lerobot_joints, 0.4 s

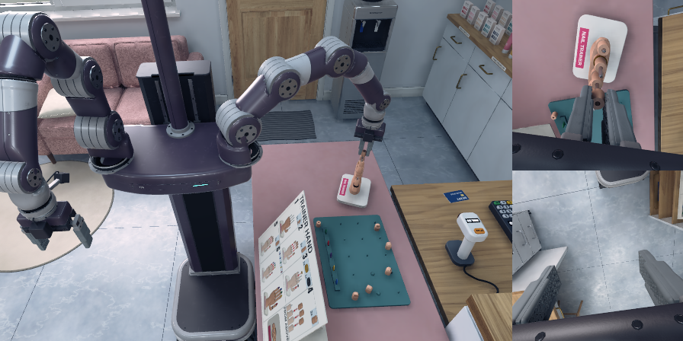R joints 9 0 21 120 0 39 -9, 341 -231 409, 0 0 -100, 0 100 0, 94. L joints 111 50 19 72 0 39 -134, -114 636 239, 1 0 -100, 38 93 0, 16. Torso joints 901. Base. Camera 834 220 1105, -71 1 -70, 4 100 -3
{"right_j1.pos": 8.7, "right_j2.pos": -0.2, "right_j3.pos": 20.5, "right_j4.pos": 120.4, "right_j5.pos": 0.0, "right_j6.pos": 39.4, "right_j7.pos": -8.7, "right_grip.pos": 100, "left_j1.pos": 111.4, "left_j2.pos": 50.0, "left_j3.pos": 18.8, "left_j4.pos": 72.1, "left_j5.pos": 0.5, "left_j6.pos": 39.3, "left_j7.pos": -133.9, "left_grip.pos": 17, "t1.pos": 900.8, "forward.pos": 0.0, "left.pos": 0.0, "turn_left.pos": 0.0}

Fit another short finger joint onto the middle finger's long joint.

{"right_j1.pos": 8.6, "right_j2.pos": -0.3, "right_j3.pos": 20.5, "right_j4.pos": 120.4, "right_j5.pos": 0.0, "right_j6.pos": 39.4, "right_j7.pos": -8.6, "right_grip.pos": 100, "left_j1.pos": 111.4, "left_j2.pos": 53.5, "left_j3.pos": 19.4, "left_j4.pos": 70.2, "left_j5.pos": 0.5, "left_j6.pos": 37.3, "left_j7.pos": -134.0, "left_grip.pos": 0, "t1.pos": 900.7, "forward.pos": 0.0, "left.pos": 0.0, "turn_left.pos": 0.0}
